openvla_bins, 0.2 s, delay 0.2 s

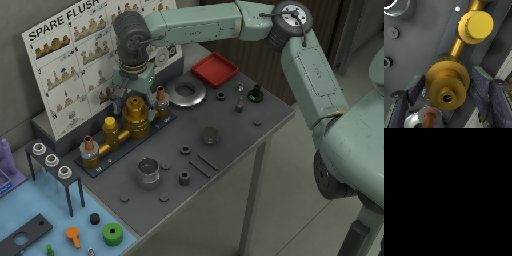R -138 -46 1554, -4 65 76, -93 -30 21, 71. Camera 1246, 4 -65 -76

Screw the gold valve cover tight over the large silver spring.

128 128 128 131 69 59 151
